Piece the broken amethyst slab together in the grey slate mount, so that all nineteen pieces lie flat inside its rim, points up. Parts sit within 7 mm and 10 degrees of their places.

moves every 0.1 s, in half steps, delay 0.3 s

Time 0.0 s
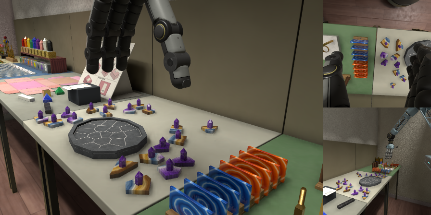C517 R490511351500600500432500573152t500408676i530590678m500590678r470590678e410366317

hold
Ri500503499r500503499
Ri500513494r500513494
Ri500520490r500520490
Ri500528483r500528483
Ri500522485r500522485
Ri500512490r500512490
Ri500506494r500506494
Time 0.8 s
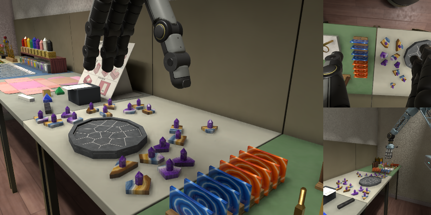C517 R490511351500600500432500573152t500408676i530601673m500590678r470601673e410366317

Ri500504496r500504496
Ri500503497r500503497
Ri500503497r500503497 B505500500
B518500500
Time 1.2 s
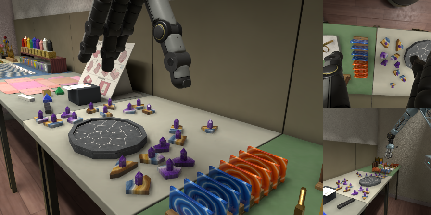C517 R490511351500600500432500573152t500407676i530619662m500590678r470619662e410366317

Ri500503497r500503497 B531500500
Ri500503497r500503497 B534500500
B525500500
Ri500505496r500505496
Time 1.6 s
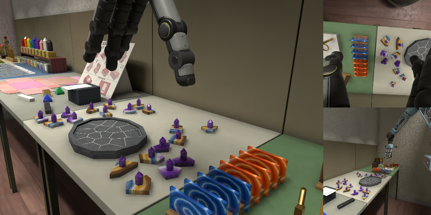C517 R491511352500600500432500573152t500407676i530618663m500590678r470618663e412366319

hold
Ri500505496r500505496
Ri500505496r500505496
Ri500504496r500504496
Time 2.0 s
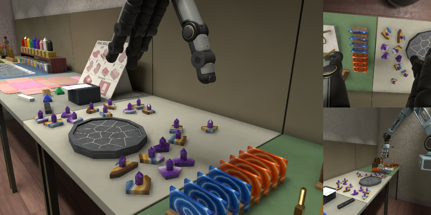C517 R500511360500600500432500573152t500407676i530617664m500590678r470617664e420366326

hold
Ri500504496r500504496
hold
hold
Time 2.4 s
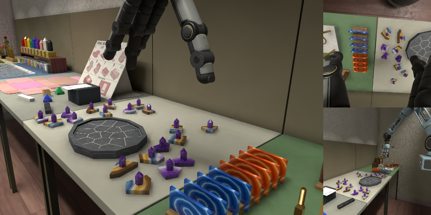C517 R499511360500600500432500573152t500407676i530621660m500590678r470621660e419366326

hold
R499500502500504500500t500503500i500504497m500498500r500504497
R496500503500510500500t500506500m500494500
R494500503500518500500t500509500m500491500
R494500503501526498500t500510500m500490500
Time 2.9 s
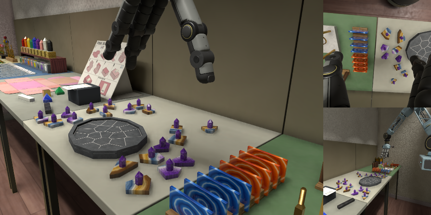C517 R499511360500600500432500573152t500407676i530621660m500590678r470621660e419366326

R492508507501534498500t500510499m500490499
R489518508500538500500t500509499m500490499
R486532509502542501500t500507500m500489500
R487542507503544499500t500506500m500489500
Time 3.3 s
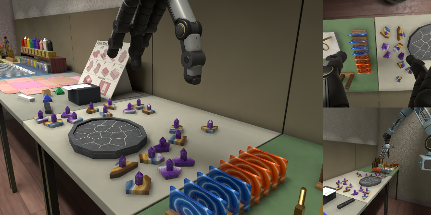C517 R498512361501600501444500583138t500418676i530625657m500579679r470625657e418366328

R487550507501542498500t500506500m500489500
R488554510500542500500t500507500m500489500
R488556510502542501500t500508500m500489500
R489554508503542499500t500508499m500488500
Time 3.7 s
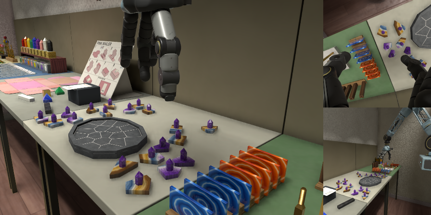C517 R496519362501600502473499596116t500427676i530625657m500566678r470625657e420366332

R487554507501542498500t500509500m500488500
R487554507501542498500t500509500m500488500
R487554507503544499500t500509500m500488500
R488554505503544499500t500509500m500488500
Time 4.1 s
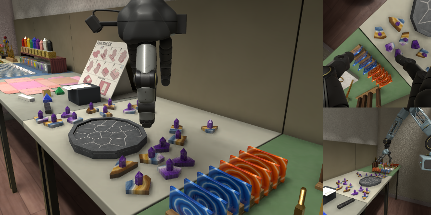C517 R494530364501600502501498600097t500434676i530625657m500554678r470625657e425370338

R487552507503542499500t500509500m500488500
R486554509500540500500t500509500m500488500
R489554508500540500500t500510500m500495500
R489554508503536499500t500511500m500495500
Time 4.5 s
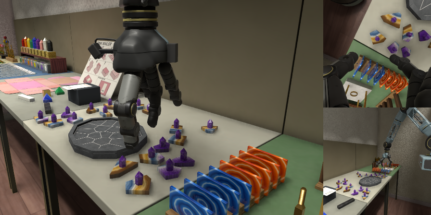C517 R491543366502600503537496593070t500444676i530625657m500538678r470625657e430375344

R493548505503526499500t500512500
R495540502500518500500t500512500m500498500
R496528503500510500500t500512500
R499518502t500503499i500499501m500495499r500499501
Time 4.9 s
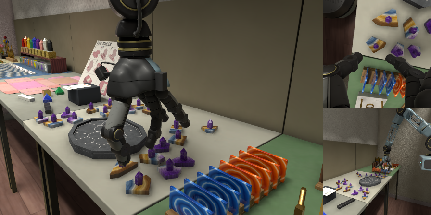C517 R489554367503600504561495579051t500455676i530625657m500530678r470625657e436381351

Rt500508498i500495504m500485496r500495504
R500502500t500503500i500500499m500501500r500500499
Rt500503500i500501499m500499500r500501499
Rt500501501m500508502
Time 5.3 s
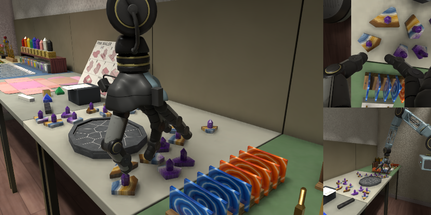C517 R488560368503600503566496575037t500466676i530624657m500526678r470624657e440386353

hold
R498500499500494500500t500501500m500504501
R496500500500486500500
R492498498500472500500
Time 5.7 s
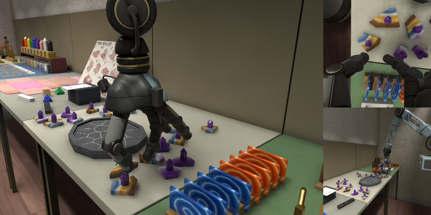C517 R488560368503600503566495575033t500469676i530625657m500525677r470625657e440386353

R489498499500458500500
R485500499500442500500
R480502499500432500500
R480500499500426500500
